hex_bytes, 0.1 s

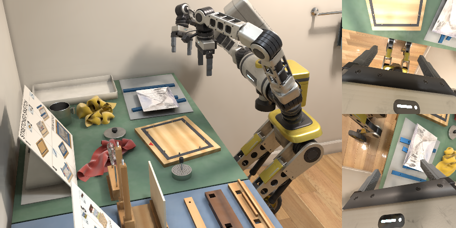R 30 727 2057, -5 88 -47, -65 -39 -65, 110. L 114 638 1607, 0 100 0, -22 0 98, 110. Base. Camera 933, -2 47 89, 100 3 0

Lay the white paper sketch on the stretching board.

7E586488288C7EF82F000800800800800800800000800800800
